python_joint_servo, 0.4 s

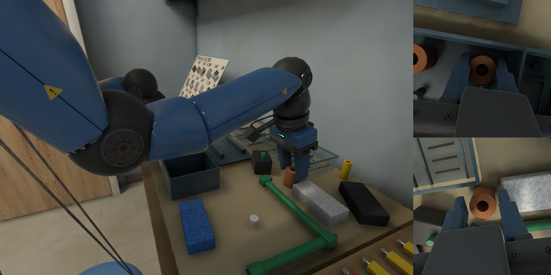R joints -13 26 76 -3 -88 13, 629 -97 64, 24 1 -97, 1 -100 -1, 42. L joints -29 -12 119 -13 -82 28, 426 82 60, 47 0 -88, 0 -100 0, 33. Torso joints 650. Base. Camera 288 -417 347, 32 85 -42, 93 -36 -2
right.servo_j([-0.232, 0.447, 1.326, -0.049, -1.534, 0.220])
right.gripper.move(0.042)
left.servo_j([-0.504, -0.212, 2.072, -0.231, -1.425, 0.490])
left.gripper.move(0.033)
torso.move(0.650)
base.move(0.000, 0.000, 0.000)

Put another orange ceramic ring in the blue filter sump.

right.servo_j([-0.232, 0.445, 1.330, -0.049, -1.534, 0.220])
right.gripper.move(0.002)
left.servo_j([-0.504, -0.211, 2.071, -0.230, -1.425, 0.489])
left.gripper.move(0.048)
